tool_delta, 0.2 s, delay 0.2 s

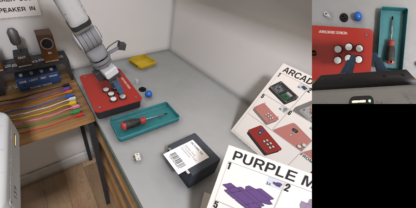R -126 438 621, 31 93 18, 60 -4 -80, 47. Base. Camera 554, 4 63 77, 100 -6 0

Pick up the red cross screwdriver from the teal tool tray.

R485532501498513505500 B500500500
